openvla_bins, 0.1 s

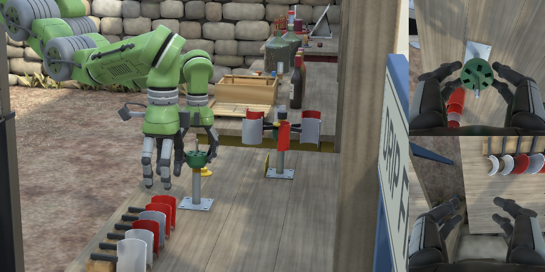R -82 79 1358, -1 96 27, 20 -27 94, 61, tips 18 -39 147, 18 39 147, -18 39 147, -18 -39 147. L -22 57 1902, -1 96 27, 100 1 0, 54, tips 19 35 146, 18 -35 146, -18 -35 146, -18 35 146. Base. Camera 718, 1 -96 -27

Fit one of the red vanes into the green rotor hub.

127 129 134 128 128 128 102 128 132 128 128 124 128 128 124 128 128 132 128 128 122 126 128 128 128 112 128 128 128 128 128 128 128 128 128 128 128 128 128 128 128
